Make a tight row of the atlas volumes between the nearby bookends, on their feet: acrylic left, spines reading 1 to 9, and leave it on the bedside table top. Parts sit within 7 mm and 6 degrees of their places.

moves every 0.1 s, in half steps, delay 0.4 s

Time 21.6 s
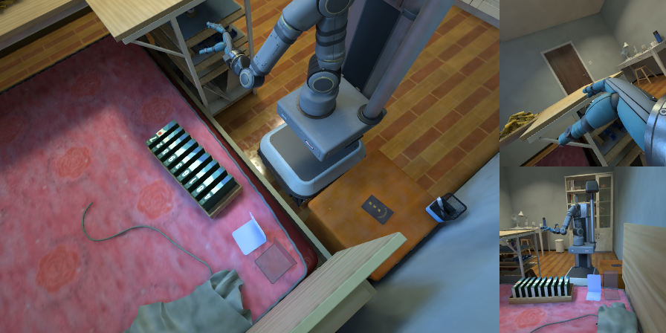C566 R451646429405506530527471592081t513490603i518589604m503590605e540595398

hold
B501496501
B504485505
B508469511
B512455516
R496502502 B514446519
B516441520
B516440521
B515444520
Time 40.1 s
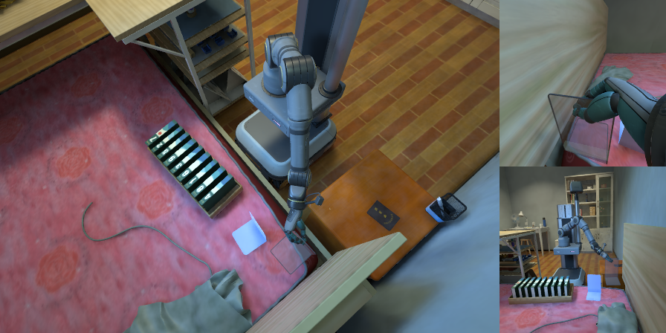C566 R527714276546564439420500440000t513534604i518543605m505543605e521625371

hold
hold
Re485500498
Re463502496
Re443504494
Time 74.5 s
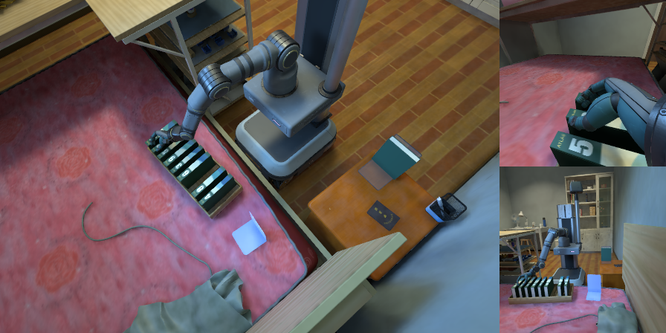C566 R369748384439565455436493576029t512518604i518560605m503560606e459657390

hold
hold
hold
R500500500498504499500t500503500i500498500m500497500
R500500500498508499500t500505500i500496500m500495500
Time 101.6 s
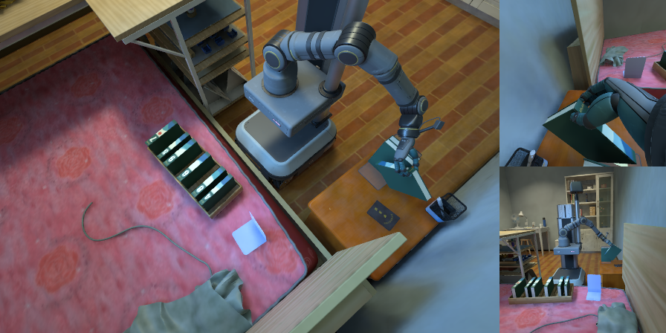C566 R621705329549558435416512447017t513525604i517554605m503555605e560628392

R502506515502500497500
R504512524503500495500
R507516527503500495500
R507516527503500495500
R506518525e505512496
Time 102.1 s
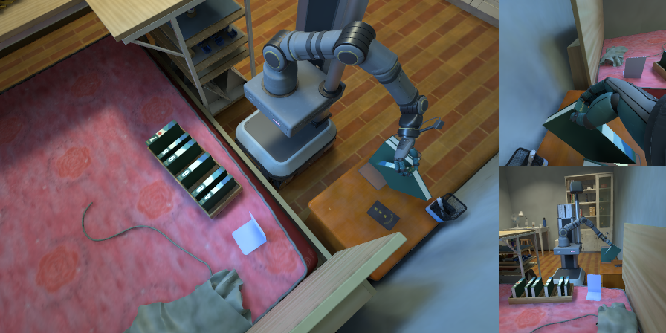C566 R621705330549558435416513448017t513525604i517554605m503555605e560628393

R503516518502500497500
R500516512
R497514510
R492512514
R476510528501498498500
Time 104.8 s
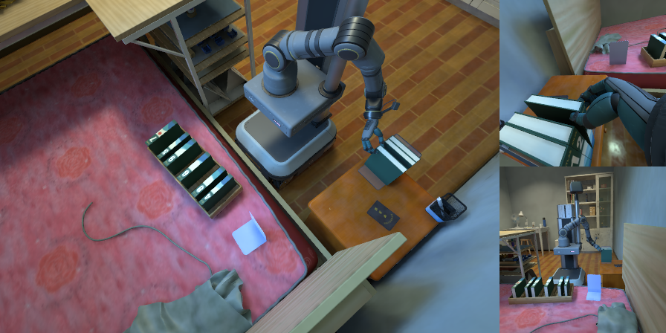C566 R606721360557557440420520443019t514524604i518554605m503556606e559625394

R491488504499456490500
R491486507499454490500
R493488508501460491500t499499500i499500500
R498490511500468493500m501499499
R508494514500480496500
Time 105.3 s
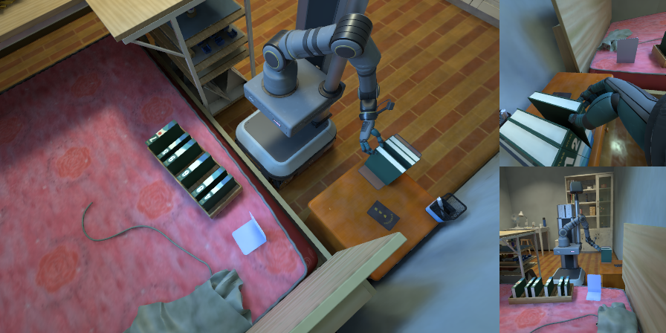C566 R604721360567555450430523432025t514521604i518558605m503559606e555621393

R514492515
R513486517i500501500
R505474515
R488458512500502500500
R473446502500504500500
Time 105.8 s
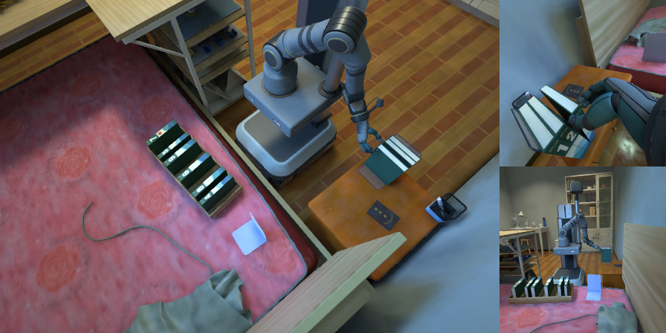C566 R605719362580551468450526418026t513520604i517558605m504559605e551618393

R452452478501514503500
R435470452501522505500
R419490428505532508500
R406506416505538508500
R398512413507542509500
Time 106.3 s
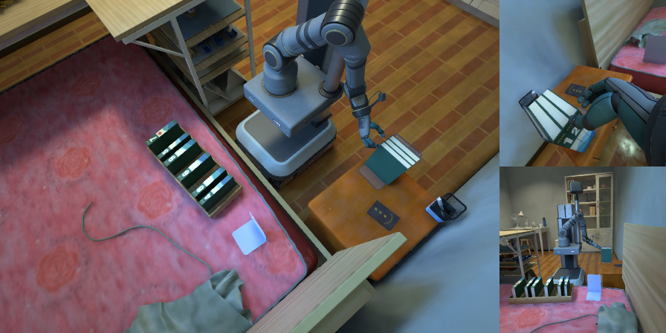C566 R604712365579551467449526418027t513520604i517559605m504559605e546611397

R392516416505542510500
R386516422505544510500
R383516427504542509500
R379516434504544509500e485506479
R376516442504542509500e485506479
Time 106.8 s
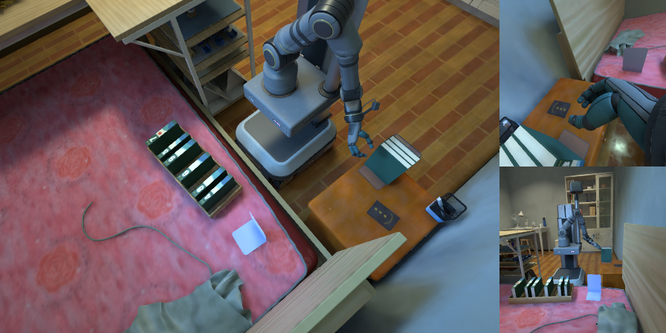C566 R586711349567557451430526434027t513520604i517559605m504559605e540609395

R373516452505544510500e484506481
R369518459505542510500
R368518468505542510500
R367520474505542510500
R365520480505544510500
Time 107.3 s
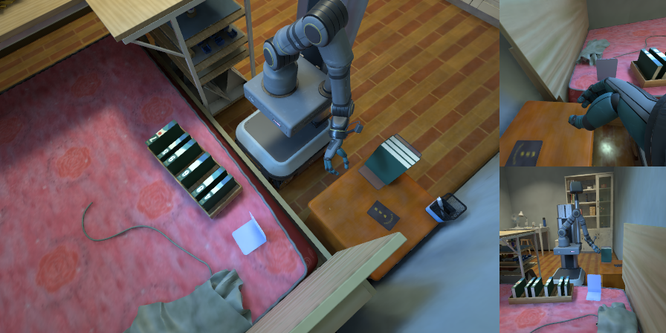C566 R561715334545562436411522459027t513520604i517559605m504559605e536610390

R362520485504544509500
R363518491504544509500
R362520497505544510500
R363520499505544510500
R362522501507544509500
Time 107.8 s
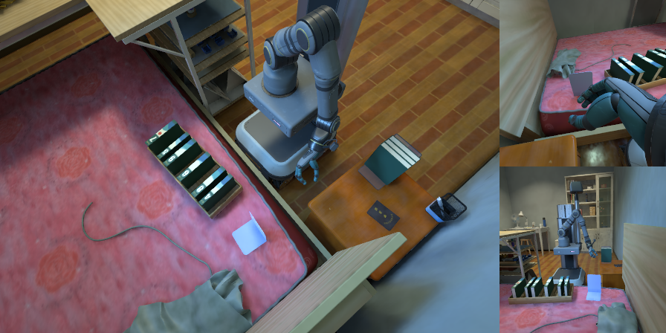C566 R532719327519568429402516489027t513520604i517559605m504559605e531612385

R363522502507544509500
R362522504505544510500
R364522505505544510500
R364522505505544510500
R362522504505544510500e462544466
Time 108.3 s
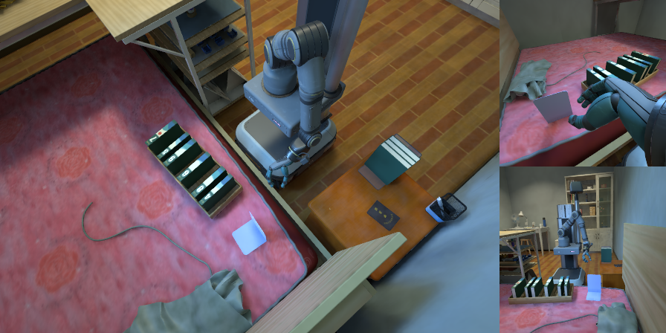C566 R503724326492571430403509521027t513520604i517559605m504559605e524617378

R362522504505544510500
R362522501505542510500
R364522498504542509500
R365526492504538509500
R373532487503534507500
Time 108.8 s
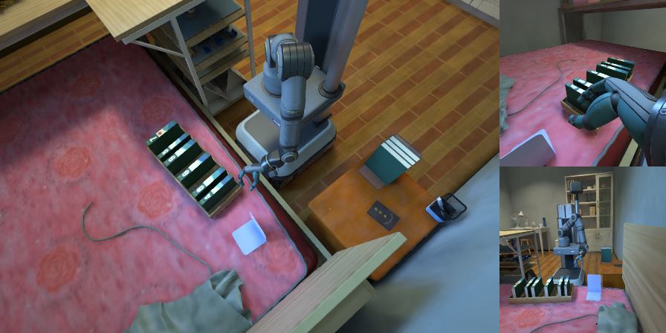C566 R473729327465572440414501551027t513520604i517559605m504559605e516625371

R391544479504524505500
R413556474502516504500
R441556474
R464546478
R482528487
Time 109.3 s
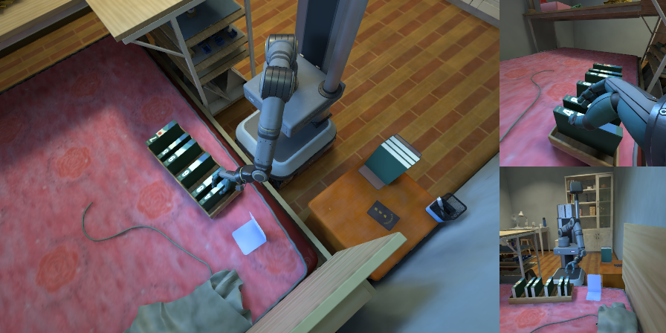C566 R445735326446571455432494573027t513520604i517559605m504559605e503639365

hold
hold
R500500500498500499500
hold
hold
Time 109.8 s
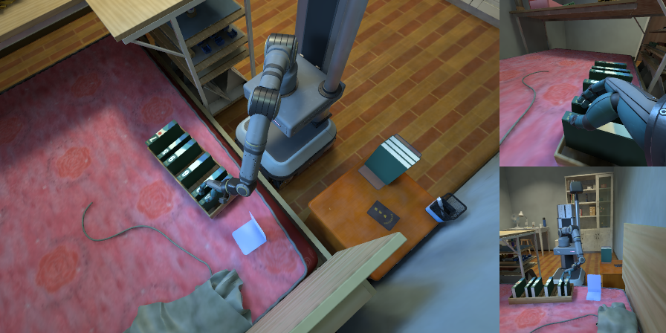C566 R434744321442571459436492576027t513520604i517559605m504559605e498651363

hold
hold
R500500500
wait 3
R493510496t499498500i500501500m500502500
R486520489
R482530487
R484534488
R491534492
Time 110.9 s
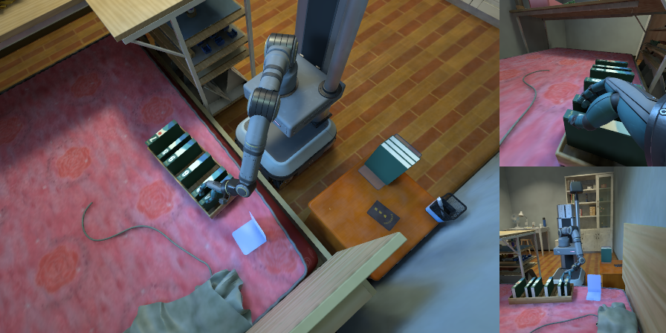C566 R434745321443571458435493576027t513520604i517559605m504559605e498652363

R495532497
hold
R499510502
hold
hold
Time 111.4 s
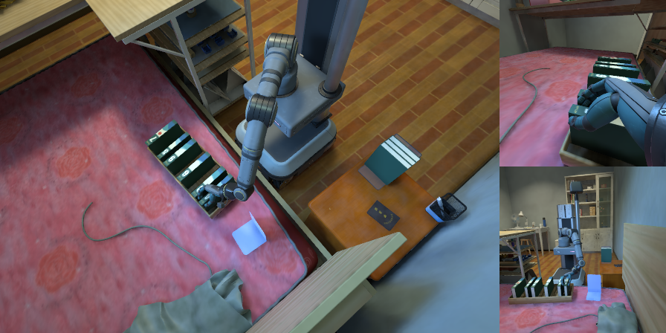C566 R431751319443571458436493576030t513518604i517560605m504561605e496660363

hold
R500500500498504499500t500505500i500496500m500495500
R500500500498508499500
R500502500497510498500t500505500i500496500m500495500
Rt500504500i500496500m500495500
R499500502497502498500t500504500i500496500m499500500
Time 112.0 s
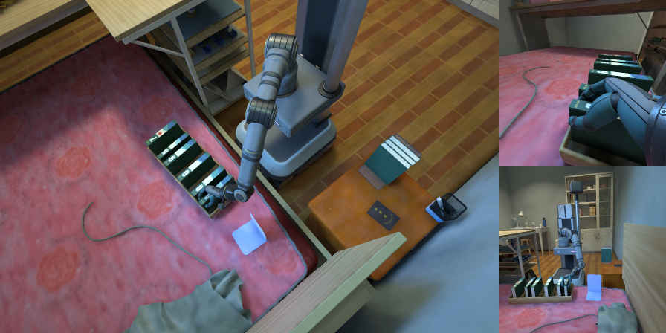C566 R431753319443571458436493576028t513519604i517559605m504560605e496662363

R499500502497498498500t500499500i500496500m500501500
Rt500505498i500497499m500497499
R499498502497498498500t501516495i500491497m500493498
R502492504497498498500t503525490i500486494m500490496
R507480509496498500500t503526490i499485494
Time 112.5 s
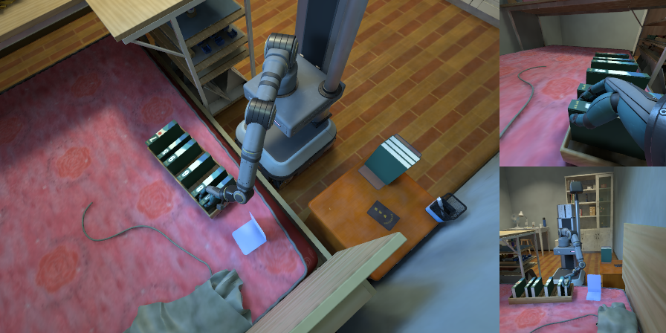C566 R431753319442570459439495579020t513523605i517555606m503556606e495662363

R518456517493498503500i499485494m500490496
R528432526491498507500e535422496
R535410530491500511500m501490496e545402503
R537396532491500511500e548398510
R532378528491500511500e540392522
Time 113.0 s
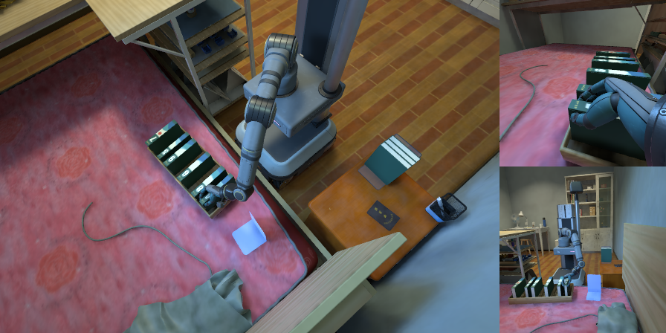C566 R432751320443570456437497578017t512525604i517553605m503555605e496658363

R527366525492500509500e535386535
R524358522493502508500e531386546
R523354521495502509500
R521356520496502507500
R519364519496500507500
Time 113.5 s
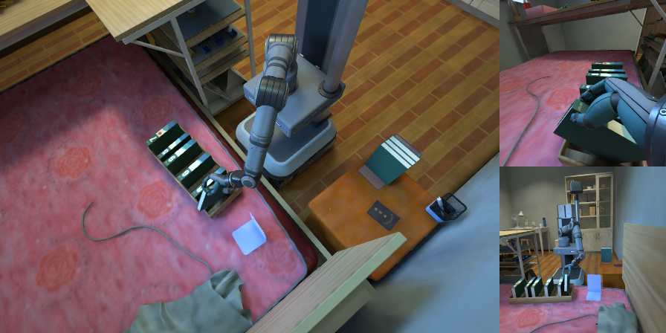C566 R439729326439562451437498577017t512525604i517553604m504554605e505636366

R514392515497500505500
R512422512497500505500
R506456506498502503500
hold
hold
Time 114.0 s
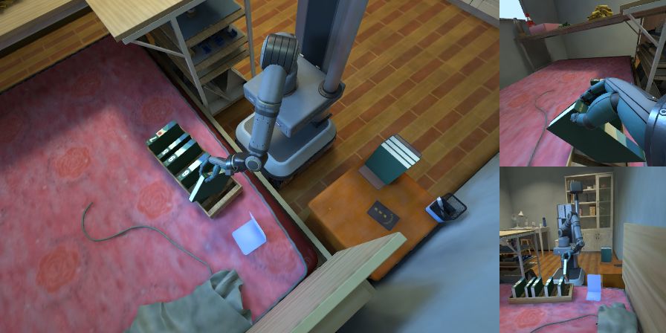C566 R444701330436557449437498578017t512524604i517553604m504554605e510615379

hold
hold
R521496496500492500500
R547494491499482497500
R587492482500470496500
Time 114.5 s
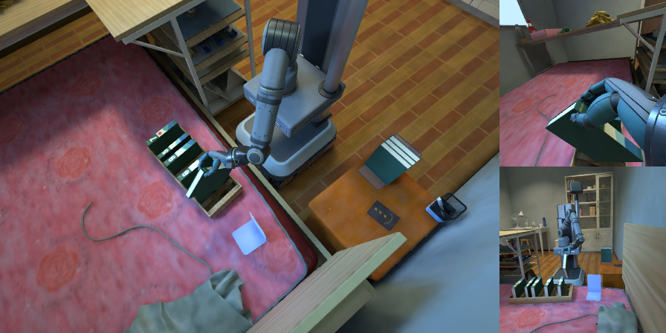C566 R445696330435556449437498578017t512524604i517553605m504554605e510612382

R612492476500460496500
R632494474500456496500
R636494475500454496500t505526490
R639494478500456493500
R640494481501456494500
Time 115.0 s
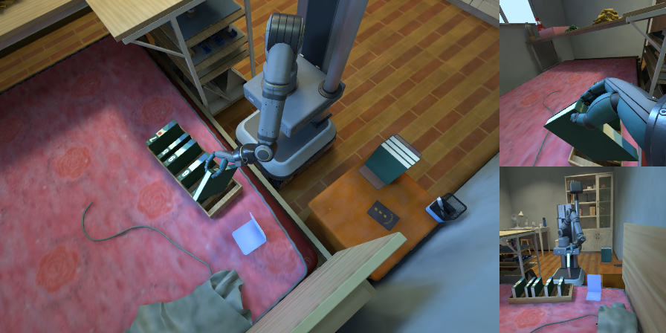C566 R456695327443557441427499569017t512524604i517553604m504554605e514609385

R640494484501458494500
R640496484500458496500
R640496488499460495500
R639496490499460495500
R640496493500462496500
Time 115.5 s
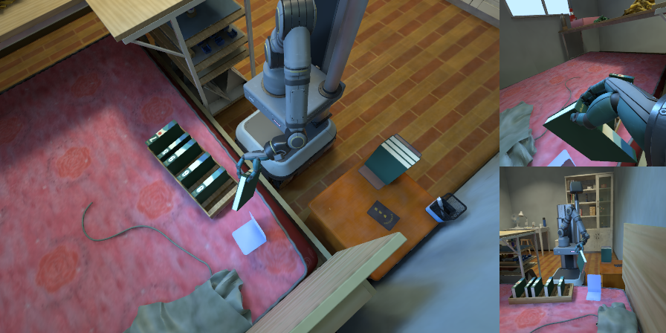C566 R486694322467559426409502542016t512525604i517553605m504554605e520605392

R640496495500462496500
R641496498500462496500
R642498501501462494500e533502511
R641498503501462494500
R641498505501462494500
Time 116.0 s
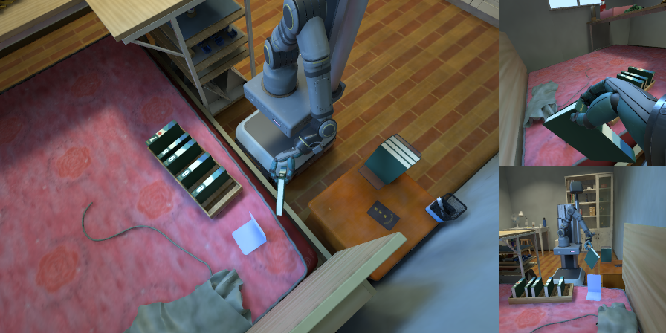C566 R517694320491560420401504515016t513525604i517553605m504554605e526604395

R641498510500462496500
R639498513500464496500
R640498516500464496500
R639498518500464496500
R640498519499464495500
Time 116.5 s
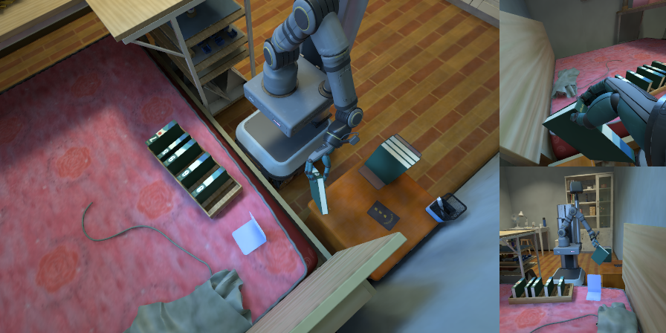C566 R548694320515560421401508488016t512525604i517553605m504554605e532605396

R639498520500466493500
R638500522501466494500
R636506523500468496500
R630518517500474496500
R623530508499482497500
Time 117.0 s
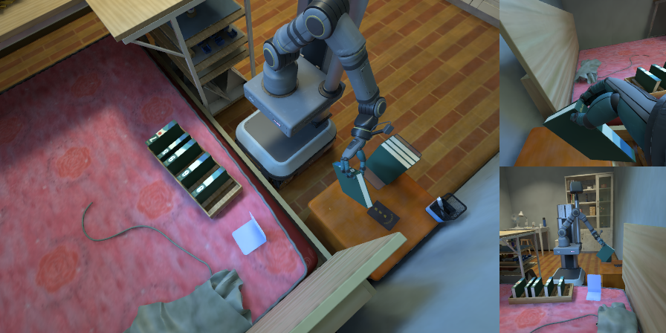C566 R578694324536559428408510463016t512525604i517553605m504554605e539608395

R609540498
R596544492
R571536491
R546526493
R522512494
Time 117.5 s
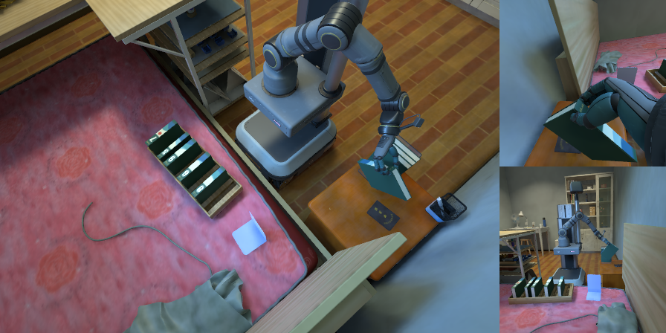C566 R606699327548559435415512448016t512525604i517553605m504554605e550618391

hold
hold
hold
R497496501
hold
